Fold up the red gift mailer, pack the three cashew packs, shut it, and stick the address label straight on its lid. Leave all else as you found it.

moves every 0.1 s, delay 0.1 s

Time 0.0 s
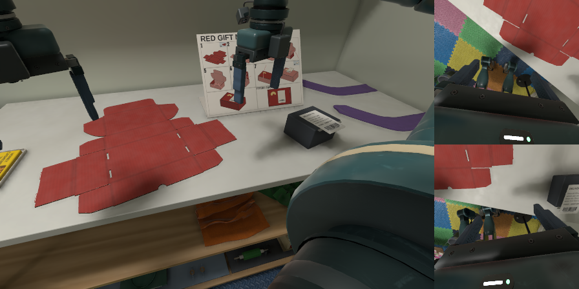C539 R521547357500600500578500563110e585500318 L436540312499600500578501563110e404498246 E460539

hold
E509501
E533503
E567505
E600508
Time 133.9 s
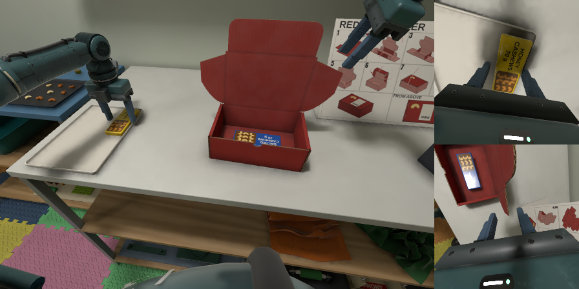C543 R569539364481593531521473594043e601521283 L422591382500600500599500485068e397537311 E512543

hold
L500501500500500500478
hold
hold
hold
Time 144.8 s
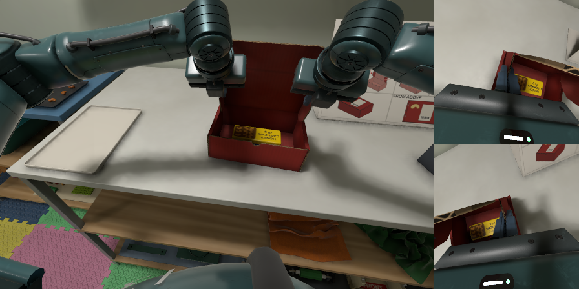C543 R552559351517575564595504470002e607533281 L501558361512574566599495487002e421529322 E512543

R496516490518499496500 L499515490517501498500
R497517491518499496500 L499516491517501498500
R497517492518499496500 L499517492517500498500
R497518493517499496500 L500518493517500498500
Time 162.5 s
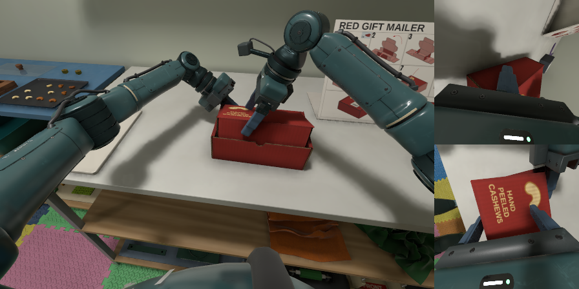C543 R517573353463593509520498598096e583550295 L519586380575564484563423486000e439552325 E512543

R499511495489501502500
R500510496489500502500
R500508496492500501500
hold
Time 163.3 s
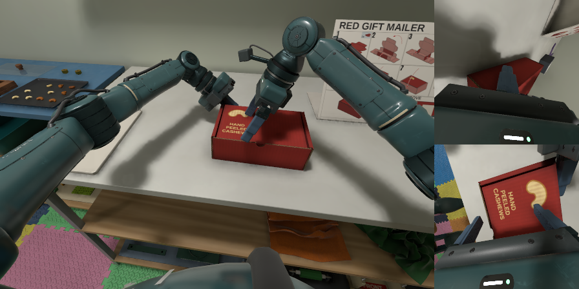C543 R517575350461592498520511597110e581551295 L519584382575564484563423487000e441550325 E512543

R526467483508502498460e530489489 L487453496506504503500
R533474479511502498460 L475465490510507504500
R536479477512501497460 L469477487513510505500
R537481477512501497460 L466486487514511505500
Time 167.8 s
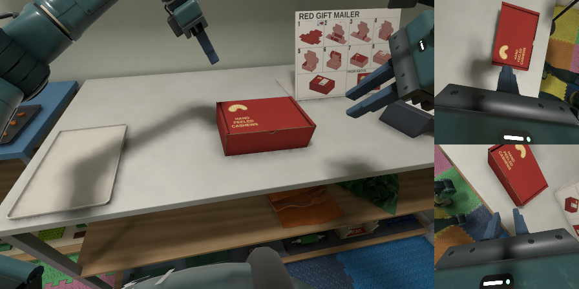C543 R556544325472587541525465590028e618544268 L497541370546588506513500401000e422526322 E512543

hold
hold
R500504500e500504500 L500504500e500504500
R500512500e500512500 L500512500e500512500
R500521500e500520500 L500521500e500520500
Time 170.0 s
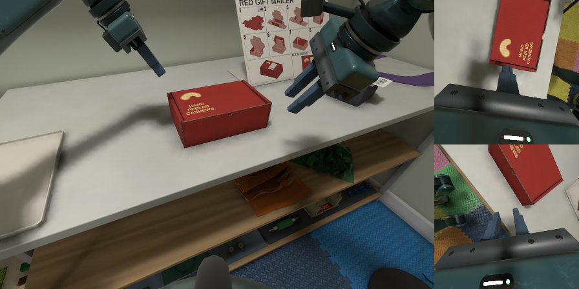C541 R527545338462587532498465594028e603545300 L458542364543588519540500409000e399527296 E496540

hold
hold
hold
hold
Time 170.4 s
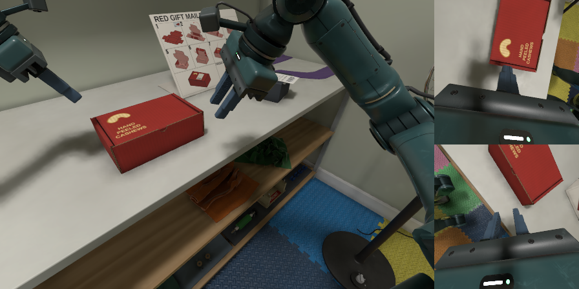C538 R497546341454587521474465590028e581545325 L424543348536588530563500423000e385528267 E480538

hold
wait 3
R499501502500499501500
R499503504499496503500
R498504508499494505500
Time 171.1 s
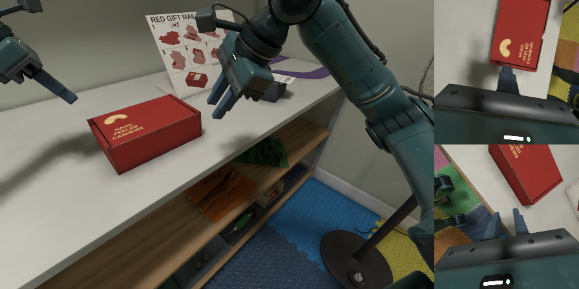C538 R496546341454586520473465589028e580546325 L423543347536588530564500423000e385528267 E480538

R498505512499492507500e512508494
R499506516499491510500e517509491
R500507521501490513500e518512489
R503507527503491515500e519514487
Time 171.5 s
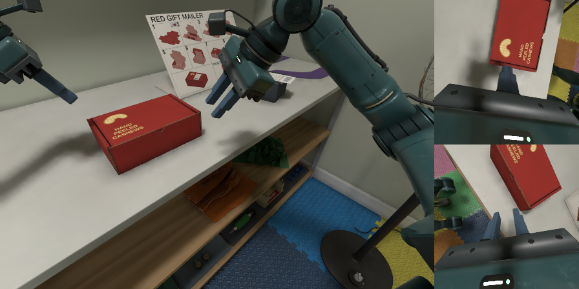C538 R496548346443581513467463587028e584549323 L423543347536588530564500423000e385528267 E480538

R507507533506493516500e521513485
R513507540510495518500e524512482
R520507547514498518500e525511480
R529507551517502516500e525507479
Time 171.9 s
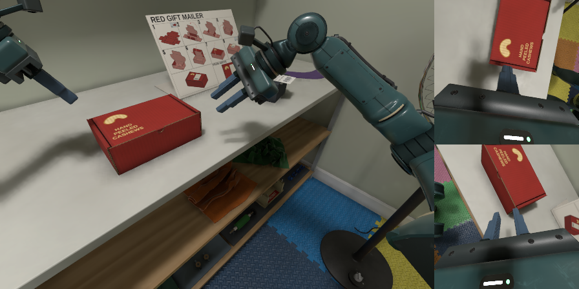C538 R498551358427567511467450580028e593555316 L423543347536588530564500423000e385528267 E480538

R539508555520506513500e524506478
R549509557523510509500e523504478
R557510556525513505500e522501478
R563510553525516501500e521497478
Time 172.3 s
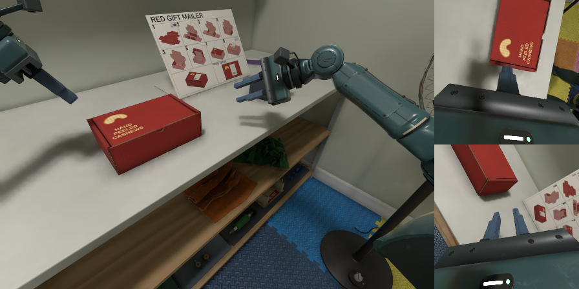C538 R515555383416543534486423562028e603557307 L423543347536588530564500423000e385528267 E480538

R567509548524517497500e518496480
R569507542522517493500e516493482
R566506534520517491500e514493484
R562505527517516490500e511494487
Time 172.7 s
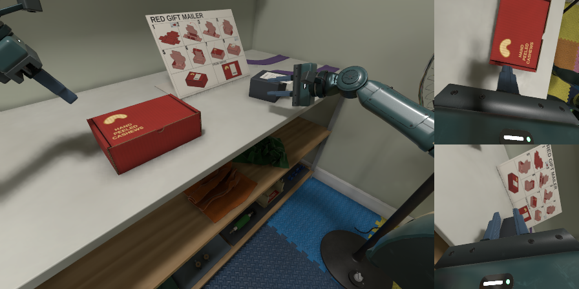C538 R543559403429528564493406534028e610556299 L423543347536588530564500423000e385528267 E480538

R553503520514513490500e509494488
R542501514510510492500
R530501509507508494500
R516501504504505496500
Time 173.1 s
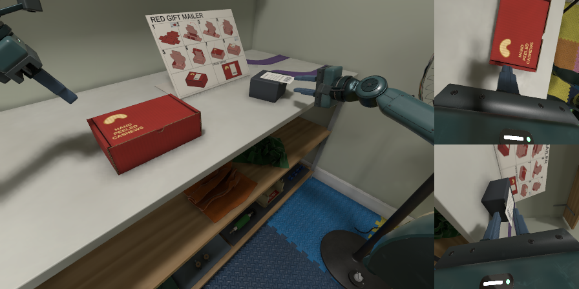C538 R567560412447521582484402515028e614553294 L423543347536588530564500423000e385528267 E480538

hold
R501500500
hold
hold
R499502514
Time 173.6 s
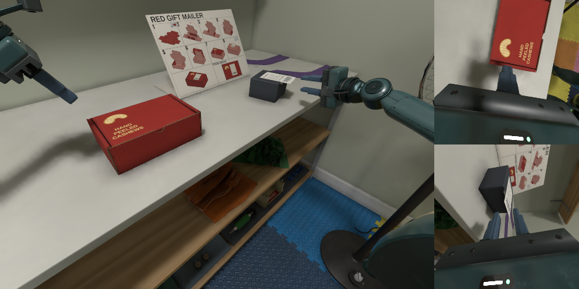C538 R571561413451520585481403512028e615553293 L423543347536588530564500423000e385528267 E480538

R498504527
R495506533
R494504531
R492502521e481503519
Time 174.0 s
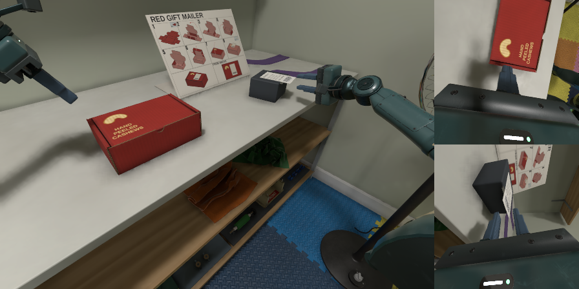C538 R571562420451520585482403513028e607559301 L423543347536588530564500423000e385528267 E480538

R492500511
R493499506
R493500505
R495500503
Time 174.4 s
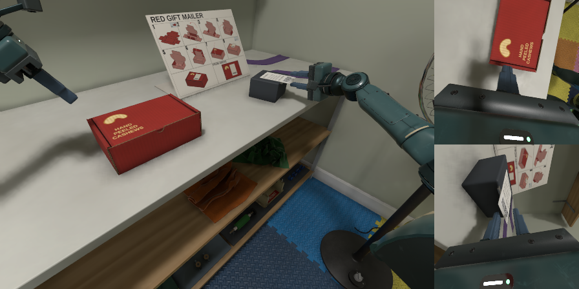C538 R567563429451520585481403513028e601560308 L423543347536588530564500423000e385528267 E480538

hold
hold
R500500500500500500472
hold
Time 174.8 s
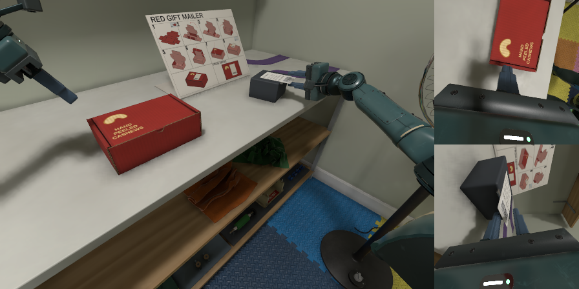C538 R566563429451520585482403513027e600560309 L423543347536588530564500423000e385528267 E480538

hold
hold
hold
hold
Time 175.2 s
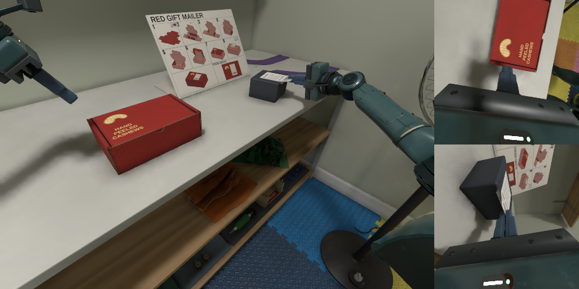C538 R566562429451520585482403513000e600560309 L423543347536588530564500423000e385528267 E480538

hold
hold
R510496492
R520490485
R524481479
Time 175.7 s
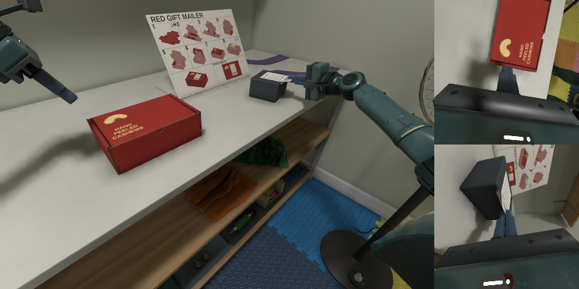C539 R566562429451520585482402513000e601560308 L423543347536588530564500423000e385528266 E480538

R516475481
R509474484
R506473483
R495472475
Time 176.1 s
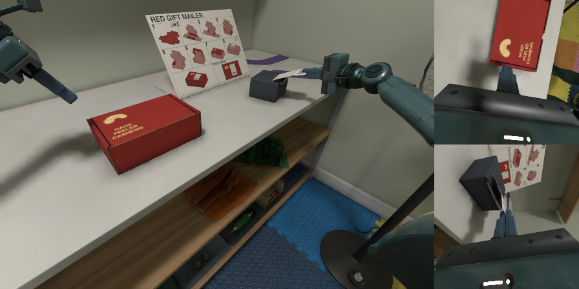C538 R574553421451520585482403513000e610555301 L423543347536588530564500423000e385528267 E480538

R483474467
R472480465500501500500
R464486468
R458493473500502501500
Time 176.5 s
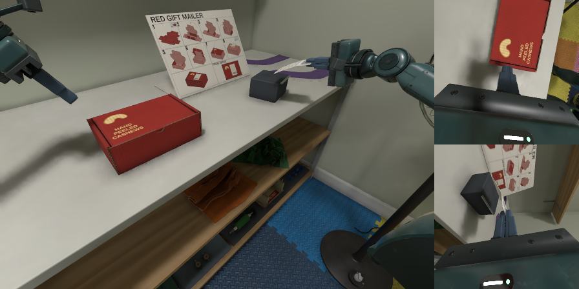C538 R568542409452520585481403513000e617545292 L423543347536588530564500423000e385528267 E480538

R457499477500503501500
R455502479500503501500
R454501479501503502500
R455501479501503502500
